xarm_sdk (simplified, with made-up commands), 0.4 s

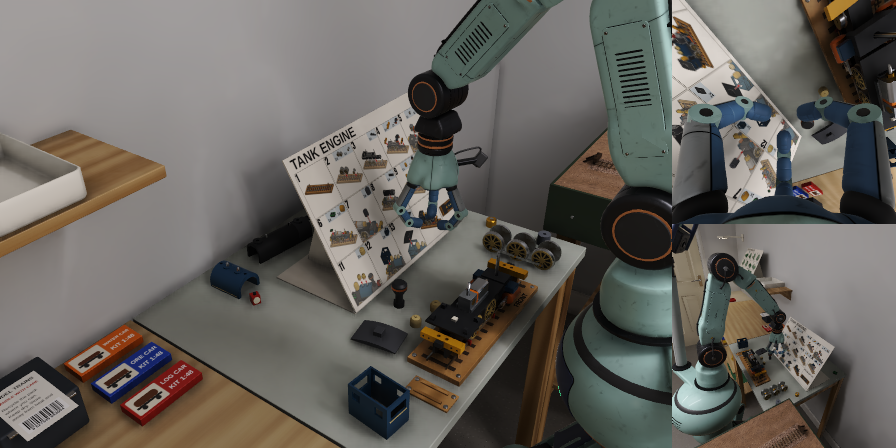R 300 -137 128, 1 0 -100, -5 100 0, 32, tips 0 -24 132, 21 12 132, -21 12 133. Base. Camera 183 867 744, 24 -82 -52, -96 -26 -3
arm.set_servo_cartesian([300.3, -137.1, 127.5, 179.9, 0.5, -177.1])
arm.set_gripper_position(191)
arm.move_thumb(0.0, -24.0, 132.3)
arm.move_index(21.0, 12.0, 132.5)
arm.move_middle(-20.5, 11.9, 132.6)
base.move(0.0, 0.0, 0.0)

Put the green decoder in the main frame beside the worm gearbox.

arm.set_servo_cartesian([298.6, -135.7, 128.5, 179.9, 0.5, -177.1])
arm.set_gripper_position(192)
arm.move_thumb(0.0, -23.9, 132.3)
arm.move_index(20.6, 12.0, 132.2)
arm.move_middle(-20.7, 11.8, 132.1)
base.move(32.9, -20.1, 0.0)
